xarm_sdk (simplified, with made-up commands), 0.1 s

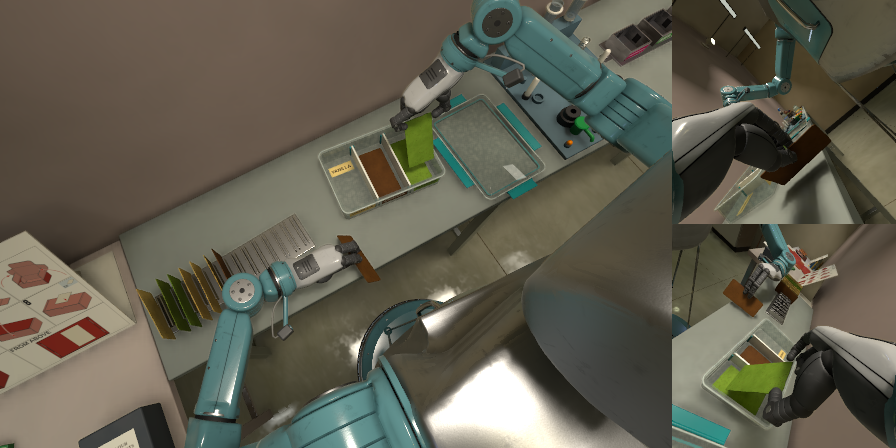R 474 -87 152, 0 -3 -100, 2 100 -3, 33, tips 16 15 108, 16 80 110, 6 45 66. L 301 135 58, 5 -65 -76, -6 76 -65, 0, tips 15 -39 124, 21 -54 126, 4 -52 126. Base. Camera 134 204 786, 32 -9 -94, -40 -91 -5
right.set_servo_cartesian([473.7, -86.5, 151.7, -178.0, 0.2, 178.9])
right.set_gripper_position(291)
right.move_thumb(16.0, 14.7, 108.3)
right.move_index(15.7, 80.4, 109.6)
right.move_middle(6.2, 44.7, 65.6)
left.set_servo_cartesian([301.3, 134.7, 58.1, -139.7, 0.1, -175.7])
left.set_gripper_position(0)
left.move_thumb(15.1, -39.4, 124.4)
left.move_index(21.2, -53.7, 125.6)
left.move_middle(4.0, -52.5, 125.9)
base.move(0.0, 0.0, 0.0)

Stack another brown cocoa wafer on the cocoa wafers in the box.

right.set_servo_cartesian([463.2, -86.0, 139.7, -178.5, 0.0, 178.9])
right.set_gripper_position(153)
right.move_thumb(15.8, 18.0, 107.6)
right.move_index(16.3, 75.4, 108.6)
right.move_middle(6.3, 44.7, 65.5)
left.set_servo_cartesian([301.5, 133.7, 55.1, -139.7, 0.6, -176.2])
left.set_gripper_position(1)
left.move_thumb(15.2, -45.2, 122.7)
left.move_index(20.4, -50.3, 124.4)
left.move_middle(4.2, -49.8, 124.7)
base.move(-0.2, -0.1, 0.0)
